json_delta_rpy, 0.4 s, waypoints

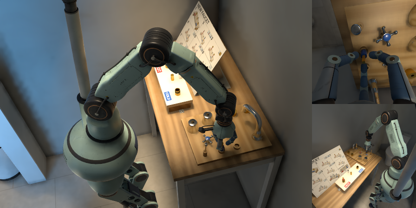R 419 -215 72, 0 0 -100, 64 77 0, 30, tips 0 -23 146, 20 11 146, -20 11 147. Base. Camera 14 -988 1323, 12 65 -75, 96 -28 -9

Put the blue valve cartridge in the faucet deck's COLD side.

{"arm": {"position": {"x": -0.5, "y": -0.4, "z": -15.2}, "thumb": {"thumb_x": 0.0, "thumb_y": -0.4, "thumb_z": 0.1}, "index": {"index_x": -0.1, "index_y": -0.1, "index_z": 0.0}, "middle": {"middle_x": -0.7, "middle_y": 0.2, "middle_z": 0.1}}, "base": {"forward": -0.1, "left": 0.0, "turn_left": 0.0}}
